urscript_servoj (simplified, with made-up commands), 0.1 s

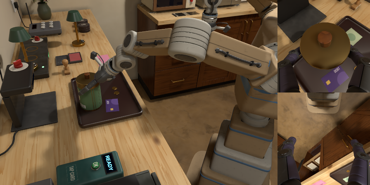R joints 131 -11 -89 88 -84 39 102, 284 15 172, 0 0 -100, 0 100 0, 126, tips 0 -74 146, 0 74 147. L joints -56 145 38 83 -30 -6 -127, 646 369 110, 72 2 -69, 3 -100 1, 99, tips 0 60 146, 0 -55 147. Torso joints 472. Camera 131 963 622, 36 -73 -58, -90 -44 0
right: servoj([2.2861, -0.1951, -1.5464, 1.5401, -1.4639, 0.6738, 1.7797])
right: rq_move(0)
right: set_thumb([0.000, -0.074, 0.146])
right: set_index([0.000, 0.074, 0.147])
left: servoj([-0.9802, 2.5380, 0.6563, 1.4412, -0.5211, -0.1045, -2.2236])
left: rq_move(55)
left: set_thumb([0.000, 0.060, 0.146])
left: set_index([0.000, -0.055, 0.147])
set_torso([0.472])

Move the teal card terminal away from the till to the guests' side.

right: servoj([2.2863, -0.1945, -1.5459, 1.5410, -1.4640, 0.6736, 1.7802])
left: rq_move(44)
left: set_thumb([0.000, 0.061, 0.146])
left: set_index([0.000, -0.061, 0.147])
